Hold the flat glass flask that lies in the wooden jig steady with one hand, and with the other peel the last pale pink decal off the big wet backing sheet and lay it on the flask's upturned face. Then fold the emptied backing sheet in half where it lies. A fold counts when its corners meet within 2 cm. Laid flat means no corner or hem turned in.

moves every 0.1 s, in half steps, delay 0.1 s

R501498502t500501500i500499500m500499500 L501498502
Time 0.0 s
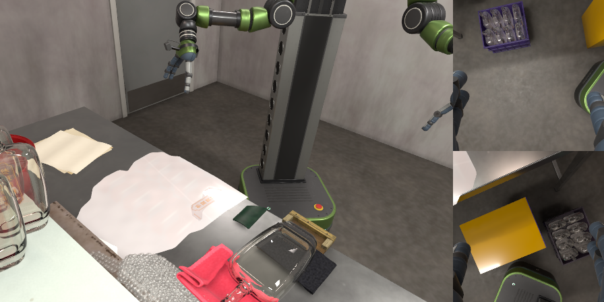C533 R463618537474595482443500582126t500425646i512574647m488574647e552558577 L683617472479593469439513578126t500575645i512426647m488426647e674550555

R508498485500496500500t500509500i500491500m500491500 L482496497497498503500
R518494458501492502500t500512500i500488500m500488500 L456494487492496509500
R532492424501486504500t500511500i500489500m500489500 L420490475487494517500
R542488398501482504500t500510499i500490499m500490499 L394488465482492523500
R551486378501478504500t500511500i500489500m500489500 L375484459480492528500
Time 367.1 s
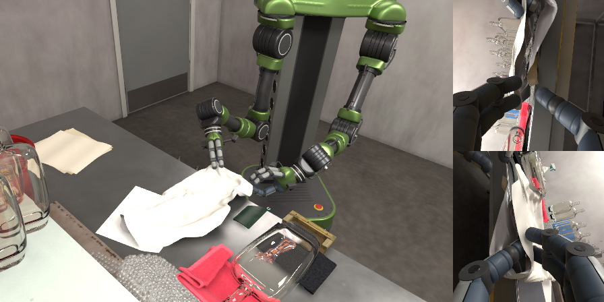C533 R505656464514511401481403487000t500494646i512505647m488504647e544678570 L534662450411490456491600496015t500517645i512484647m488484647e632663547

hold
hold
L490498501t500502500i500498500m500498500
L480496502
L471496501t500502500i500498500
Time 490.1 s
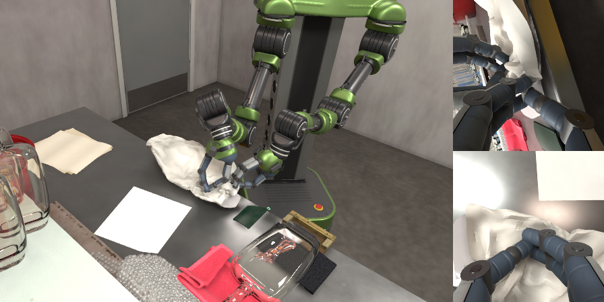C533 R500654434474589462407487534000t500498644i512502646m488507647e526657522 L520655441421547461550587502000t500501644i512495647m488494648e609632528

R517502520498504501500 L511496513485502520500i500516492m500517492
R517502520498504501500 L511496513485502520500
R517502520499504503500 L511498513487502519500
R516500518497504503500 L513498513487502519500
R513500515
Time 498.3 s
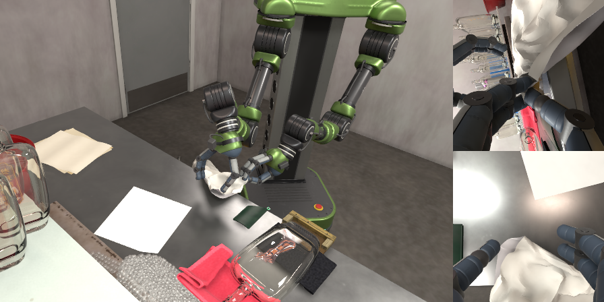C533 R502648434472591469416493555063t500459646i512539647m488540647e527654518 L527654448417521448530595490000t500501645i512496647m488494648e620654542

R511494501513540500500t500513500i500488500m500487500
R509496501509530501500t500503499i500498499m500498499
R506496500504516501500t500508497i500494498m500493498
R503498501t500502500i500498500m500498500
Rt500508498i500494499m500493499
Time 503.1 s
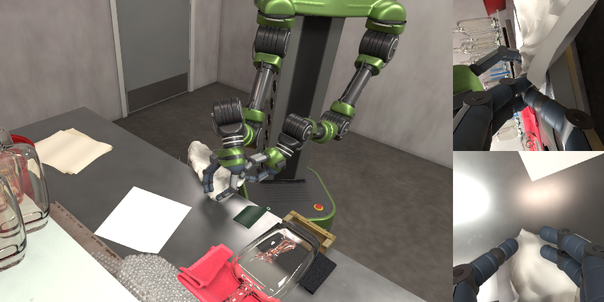C533 R504659434466592478425488565023t500480646i512520647m488520647e532658522 L524654450416521449530595490000t500501645i512495648m488494648e619653542

R506508506499480504500t500495501 L489498506
R504508507499482504500m500500499 L492498507
R504508505
Rt500494501
R503508503503496501500
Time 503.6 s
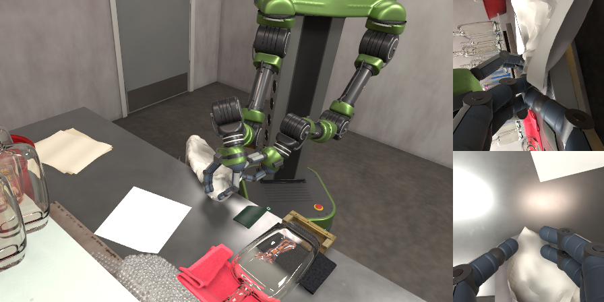C533 R505659435467590472418487555023t500480645i512520647m488520647e531659524 L522654451416521451530595490000t500501645i512495648m488494648e618653542

Rm500499500
Rt500494502
hold
hold
hold
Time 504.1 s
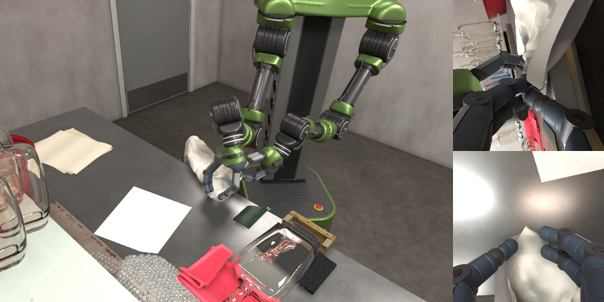C533 R505659435467590472417486554024t500480645i512520647m488520647e531659524 L522654451416521451530595490000t500501645i512495648m488494648e618653542

L502500499
Rt500493502m500499500
hold
hold
hold
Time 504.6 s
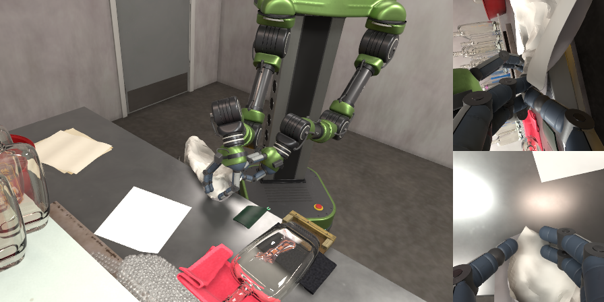C533 R505659435467590472417486554023t500480645i512520647m488520647e531659524 L522654451416521451530595490000t500501645i512495648m488494648e618653542

Rm500499500
hold
hold
hold
R504508505t500492503 L501500497500500506500
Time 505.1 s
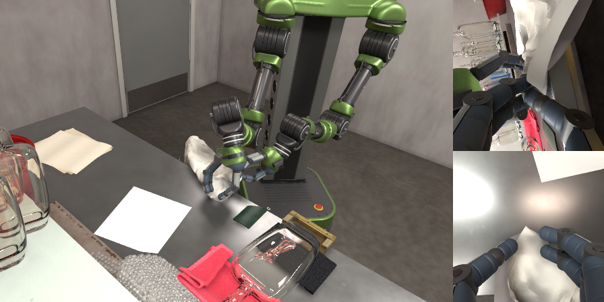C533 R505659435467590472417486554023t500479645i512520647m488520647e531659524 L522654451416521451530595490000t500501645i512495648m488494648e618653542

R507508508 L502502493501502510500
R508508510502498499500 L503504491502502514500
R510508511503496501500t500493502 L505504488503502516500
R510510511 L505504488503500516500
R510510511501496502500 L505504488501500516500t500484491
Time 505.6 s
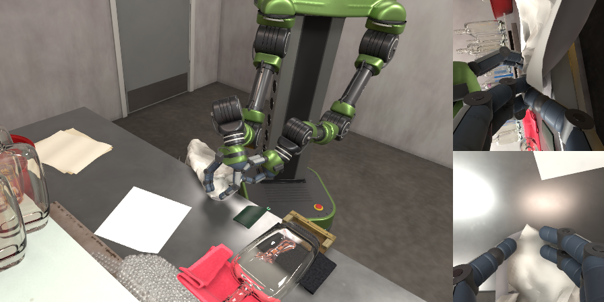C533 R506658436467590471416487553025t500478646i512520647m488520647e532660524 L522655449414516452523597491000t500501645i512495648m488494648e619653541

R510510511t500494501 L503506489501500516500
R508510512 L503506489503502516500
R508510512503496501500t500495501 L505506488503502516500
R508510512 L505504488502502514500
Rt500496501 L504504492501500510500
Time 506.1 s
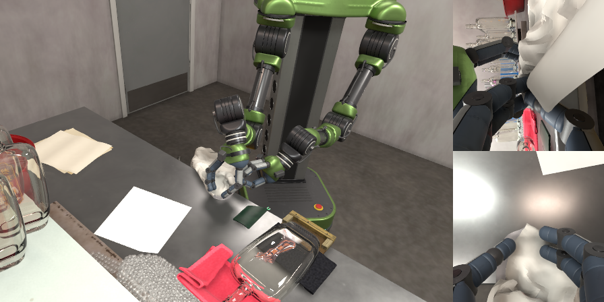C533 R507658437467589469416487552026t500477646i512520647m488519647e532661526 L523656446412507453512599492000t500501645i512495648m488494648e621654541

hold
Rt500497501
hold
Rm500501500
Rt500498501
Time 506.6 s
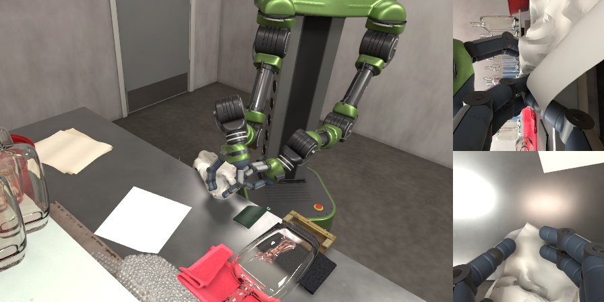C533 R507658438467589469415486551025t500477646i512520647m488519647e533662526 L523656445412504453509599493000t500501645i512495648m488494648e622654541

hold
Rt500498500
Rt500498500
hold
Rt500498501
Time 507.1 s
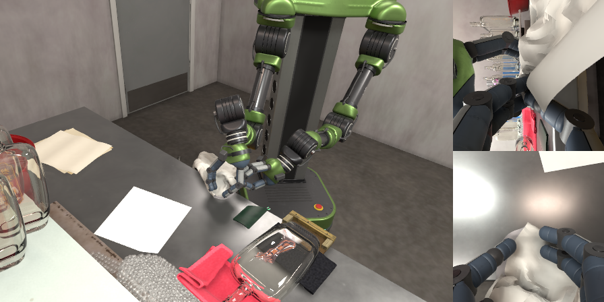C533 R507659438467589469415486551025t500478645i512520647m488520647e533662526 L523656445412504453509599493000t500501645i512495648m488494648e622654541

Rt500499501
R501508504
Lt500485492i500515493m500516493
Rt500499501 L501500502t500494495i500507495m500508495
R501506504 L501502502t500507499i500496498m500497498
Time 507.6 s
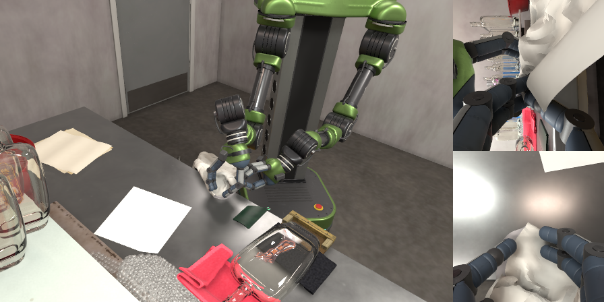C533 R508659438467589469415486551025t500478645i512520647m488520647e533662526 L523656446412504453509599493000t500501645i512495648m488494648e622654541

Rt500499501 Lt500514501i500490499m500491499
L501504502t500516502i500489500m500490500
Lt500514502i500489501m500490500
L501502502t500505500i500495500m500496500
Rt500499501 Lt500499500i500498500m500499500
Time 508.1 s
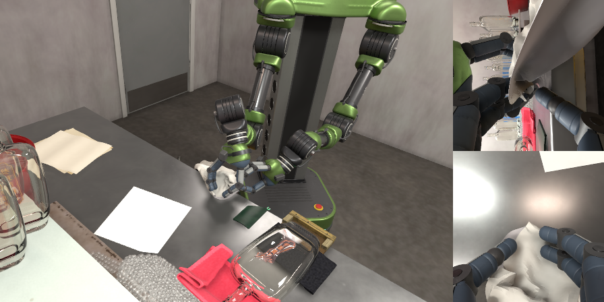C533 R508658438467589470415486551025t500478646i512520647m488520647e533661526 L523657446412504453509599493016t500518646i512485646m488484646e622654541

Lt500498499m500501500
Lt500494498i500504499m500505499
Lt500491496i500508498m500508497
Rt500499500 Lt500491497
hold
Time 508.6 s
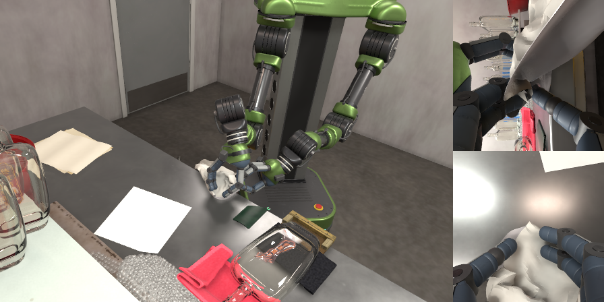C533 R508658438467589470415486551024t500479646i512520647m488520647e533661526 L523657446412504453509599493005t500511643i512489645m488489645e622654541

Lt500499501i500502500m500501501
Lt500502501i500500501m500499501
Rt500499500 L504500501t500503501m500498501
Rt500500501 L509502503t500507502i500495501m500494502
Rt500500501 L515502506t500513502i500489501m500488502
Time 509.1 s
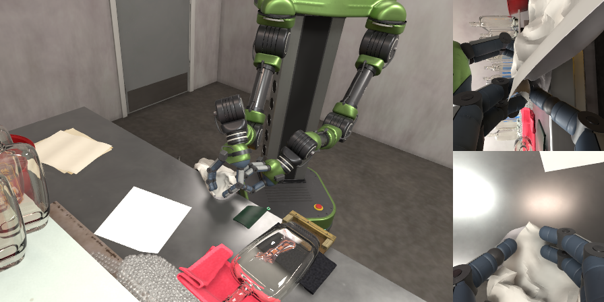C533 R508659438467589470415486551024t500479645i512520647m488520647e533661526 L523657446412504453509599493004t500511643i512490646m488490645e622654541

L518502509t500514502i500486501m500486501
L520502508t500511501
Rt500499500 L521504508
L524504509
L526506508
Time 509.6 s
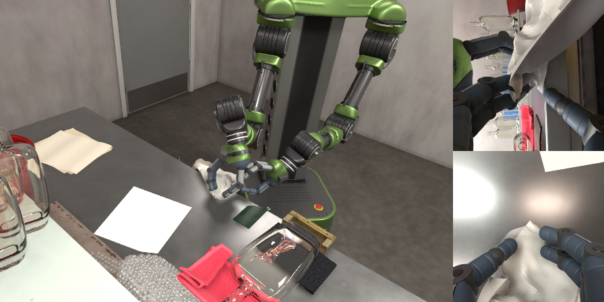C533 R508658438467589470415486551024t500479646i512520647m488520647e533661526 L527658447412504453509599493033t500526646i512476647m488475646e624656542

L526506508
R499506504 L528506508
L526506508
hold
hold
